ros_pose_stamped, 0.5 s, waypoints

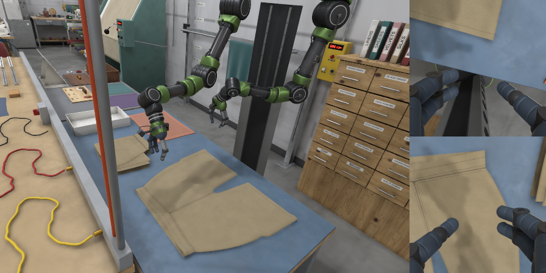R 621 -393 177, 0 0 -100, -60 -80 0, 48, tips 0 -33 145, 12 32 146, -12 32 146. L 213 -223 178, 0 0 -100, -47 -88 0, 48, tips 0 33 146, 12 -32 147, -12 -32 147. Base. Camera 1415 -35 737, -86 -18 -47, -25 97 8
right_pose: {position: {x: 0.6212, y: -0.3931, z: 0.1772}, orientation: {x: -0.948, y: 0.318, z: 0.000, w: 0.000}}
right_gripper: {position: 0.0475}
right_thumb: {thumb_x: 0.0000, thumb_y: -0.0330, thumb_z: 0.1455}
right_index: {index_x: 0.0115, index_y: 0.0316, index_z: 0.1464}
right_middle: {middle_x: -0.0115, middle_y: 0.0316, middle_z: 0.1464}
left_pose: {position: {x: 0.2134, y: -0.2228, z: 0.1782}, orientation: {x: -0.970, y: 0.243, z: -0.001, w: 0.001}}
left_gripper: {position: 0.0479}
left_thumb: {thumb_x: 0.0000, thumb_y: 0.0332, thumb_z: 0.1456}
left_index: {index_x: 0.0115, index_y: -0.0318, index_z: 0.1467}
left_middle: {middle_x: -0.0115, middle_y: -0.0318, middle_z: 0.1467}
base: {forward: 0.0000, left: 0.0000, turn_left: 0.000}

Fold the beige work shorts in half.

right_pose: {position: {x: 0.6184, y: -0.3904, z: 0.1800}, orientation: {x: -0.948, y: 0.318, z: -0.002, w: -0.001}}
right_gripper: {position: 0.0482}
right_thumb: {thumb_x: 0.0000, thumb_y: -0.0336, thumb_z: 0.1456}
right_index: {index_x: 0.0115, index_y: 0.0320, index_z: 0.1464}
right_middle: {middle_x: -0.0115, middle_y: 0.0320, middle_z: 0.1464}
left_pose: {position: {x: 0.2107, y: -0.2199, z: 0.1795}, orientation: {x: -0.970, y: 0.243, z: -0.002, w: 0.000}}
left_gripper: {position: 0.0480}
left_thumb: {thumb_x: 0.0000, thumb_y: 0.0327, thumb_z: 0.1458}
left_index: {index_x: 0.0115, index_y: -0.0316, index_z: 0.1467}
left_middle: {middle_x: -0.0115, middle_y: -0.0316, middle_z: 0.1467}
base: {forward: 0.0214, left: -0.0165, turn_left: 0.002}
